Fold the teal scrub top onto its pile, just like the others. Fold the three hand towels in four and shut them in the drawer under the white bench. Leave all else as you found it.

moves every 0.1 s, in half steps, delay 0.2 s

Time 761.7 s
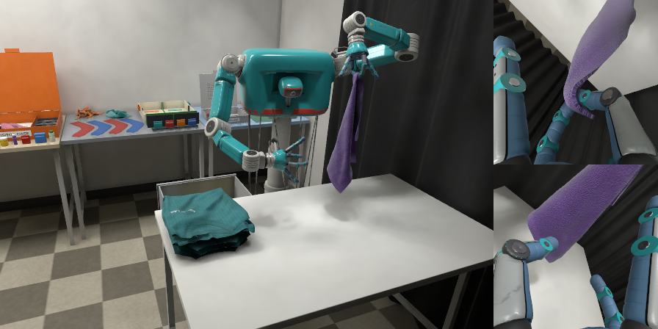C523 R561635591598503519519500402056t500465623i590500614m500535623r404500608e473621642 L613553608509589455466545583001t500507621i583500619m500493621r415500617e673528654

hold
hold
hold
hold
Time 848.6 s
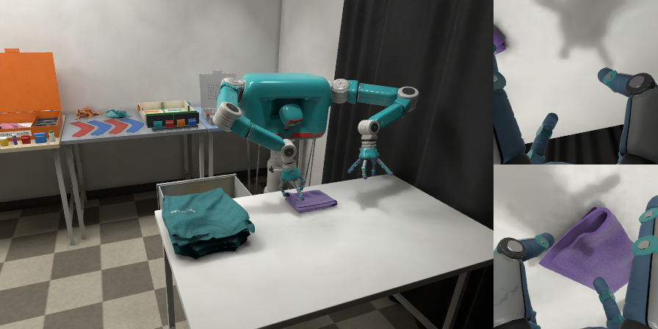C523 R561684616520598508591478535068t500460623i590500614m500540623r408500612e487597608 L647663621510595472566515574069t500541623i596500608m500459623r403500608e694587679

R511504504 L511498502
hold
hold
hold
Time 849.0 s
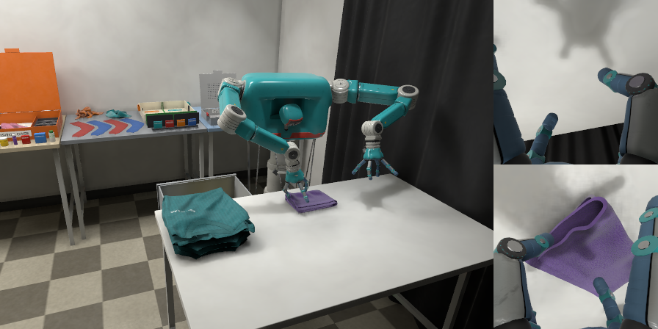C523 R564686616521597509590477537068t500460623i590500614m500540623r408500612e489599608 L651664621511595471564515575069t500541623i596500608m500459623r403500608e695587681

hold
R501510503497500501500t500497500m500503500
R501524503
R500528504499500502500
R499528502
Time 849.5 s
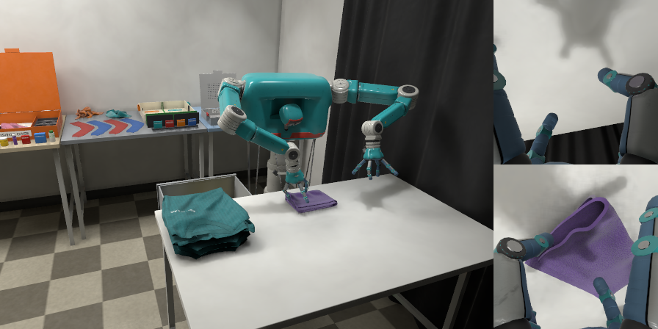C523 R564690617520598508590478537072t500457623i590500614m500542623r408500612e490601609 L651664621511595471564515575069t500541623i596500608m500459623r403500608e695587681

R501522503499500502500
R501518503 L501498503
R499514502
R499514502
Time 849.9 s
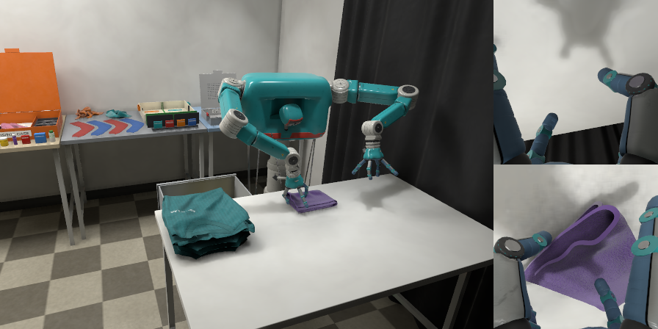C523 R564694617519598508591479537073t500457623i590500614m500543623r408500612e492605610 L651664621511595471564515575069t500541623i596500608m500459623r403500608e695587681

R500512500
R500510500
R499506502
R499504502
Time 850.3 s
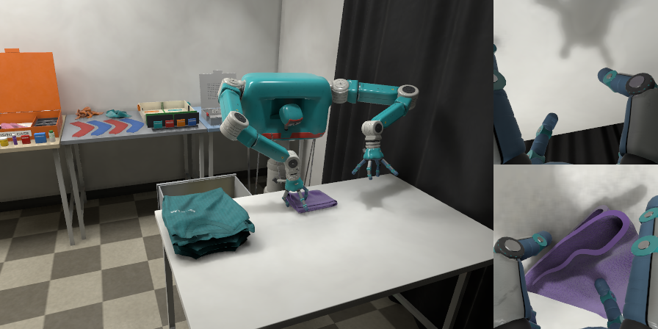C523 R564697617519598508591479537073t500457623i590500614m500543623r408500612e492607610 L651664622511595471564515575069t500541623i596500608m500459623r403500608e695587681

Rt500499500 L500498500
hold
Rt500502500i506500495m500497500
Rt500507499i505500496m500489498r498500498
Rt500513498i501500499m500481496r501500500
R501502503t500515497i496500503m500479495r503500502
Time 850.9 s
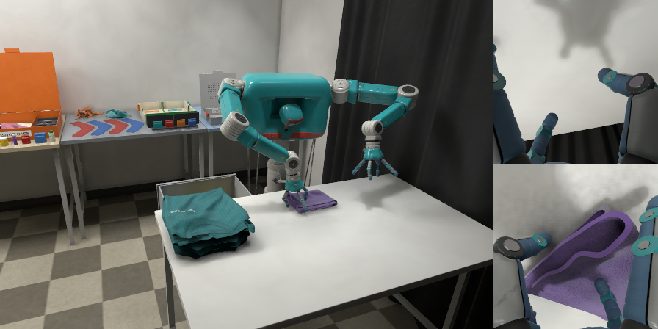C523 R563698617519598507591480537069t500459623i593500612m500541623r408500612e492607610 L651664622511595471564515575069t500541623i596500608m500459623r403500608e695587681

Rt500495501i503500497m500506501r497500498
Rm500514503
Rt500491503m500515504
Rm500510502
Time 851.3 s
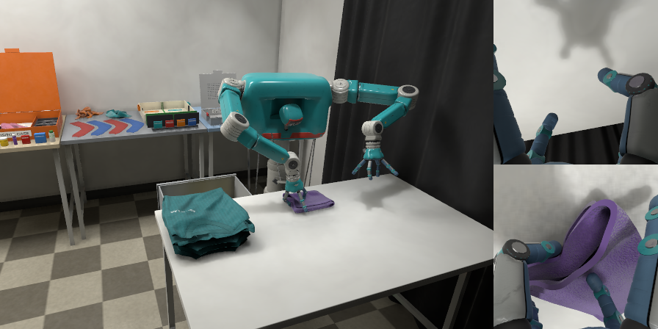C523 R564698617519598508591479537051t500466622i593500612m500531621r411500615e492607610 L651664621511595471564515575069t500541623i596500608m500459623r403500608e695587681

Rt500500501m500499500r495500496
Rt500507499i498500502m500486497r497500497
R499504502t500516495i495500504m500471491r500500499
Rt500524491m500463485r504500503
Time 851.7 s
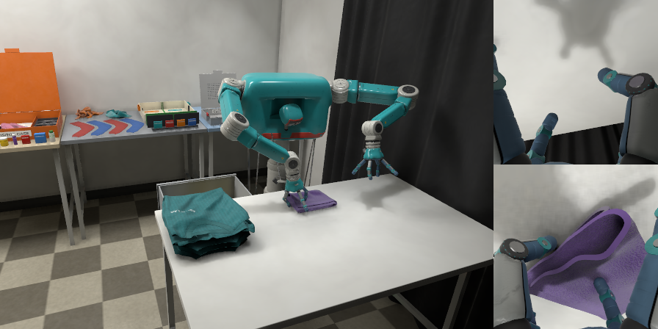C523 R564698617519598508591479537064t500464623i596500608m500541624r406500611e492607610 L651664621511595471564515575069t500541623i596500608m500459623r403500608e695587681

Rt500517494i495500504m500475491r505500504
Rt500507500i495500504m500492499r505500504
Rt500499503i496500503m500503504r503500502
Rt500492504i501500499m500511506r498500499
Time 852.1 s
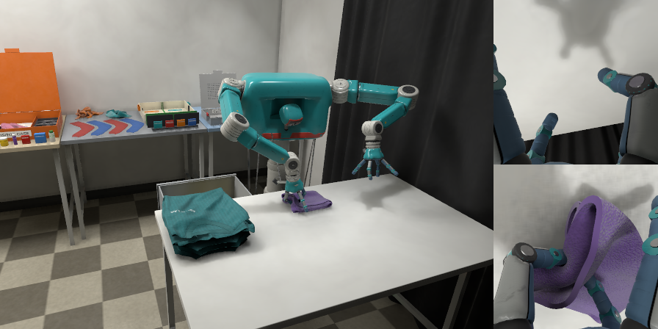C523 R564698617519598508591479537012t500485616i591500612m500509614r409500613e492608611 L651664621511595471564515575069t500541623i596500608m500459623r403500608e695587681

Rt500486504i506500495m500518507r494500495
Rt500486503i508500494m500520506r493500494
Rt500478504m500505504
Rt500478502i499500501m500485495r498500499
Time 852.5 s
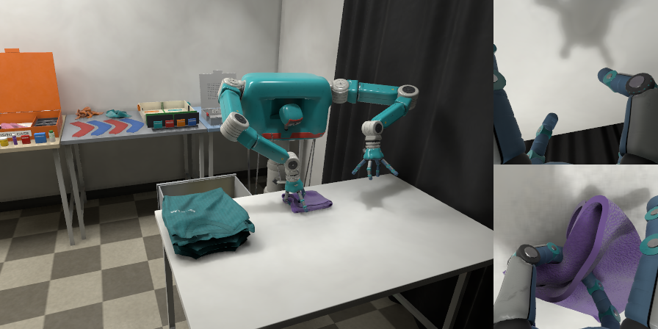C523 R564698617519598508591479537036t500473622i594500611m500522621r407500612e492608611 L651664621511595471564515575069t500541623i596500608m500459623r403500608e695587681

Rt500493501i495500504m500470485r501500501
Rt500509496m500461480r504500503
Rt500512497m500475487r504500503
Rt500508499i501500499m500502503r500500499
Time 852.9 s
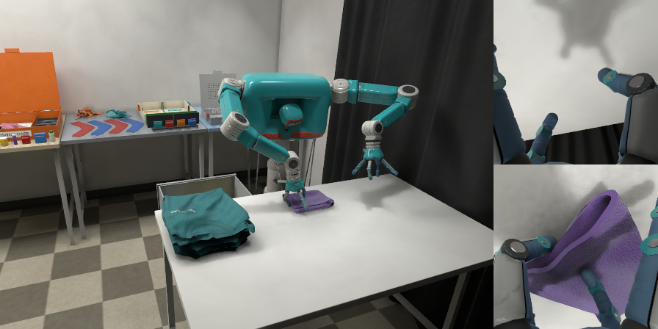C523 R564698617519598507591480537022t500465623i592500612m500501612r408500612e492607610 L651664622511595471564515575069t500541623i596500608m500459623r403500608e695587681

Rt500501502i504500497m500530514r495500496
Rt500500502i505500496m500536514r493500494
R500500500m500536511r495500496
Rt500499501m500530505
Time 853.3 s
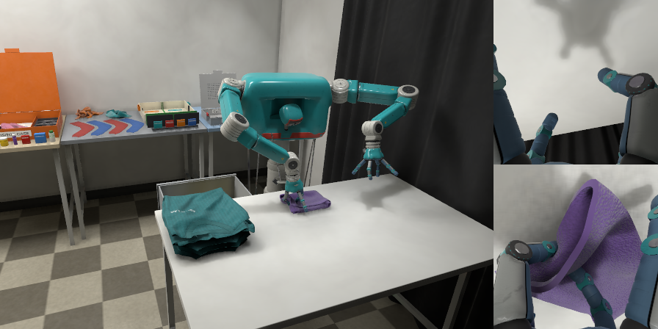C523 R563698617519598508591479537020t500472622i594500610m500505616r407500611e492608610 L651664622511595471564515575069t500541623i596500608m500459623r403500608e695587681

Rt500487502m500507502
Rt500493500i498500502m500471493r501500500
Rt500505496i495500504m500451481r503500503
Rt500513494i493500505m500452475r505500504
